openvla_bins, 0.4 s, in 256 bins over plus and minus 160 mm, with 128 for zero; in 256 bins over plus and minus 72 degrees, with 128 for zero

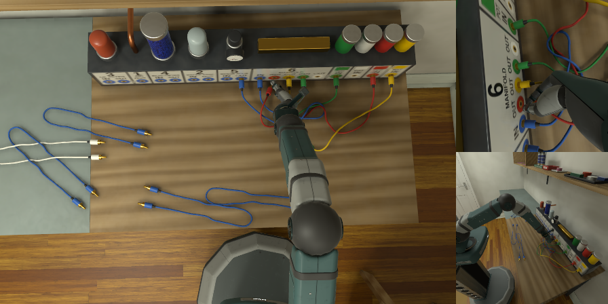R 143 -202 1263, -42 -77 49, 54 22 81, 0, tips 15 40 125, 17 54 126, 6 43 74. Base. Camera 1276, 1 -13 -99

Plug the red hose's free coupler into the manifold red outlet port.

129 155 124 128 149 91 44 128 123 128 127 134 128 129 128 128 128 128 128
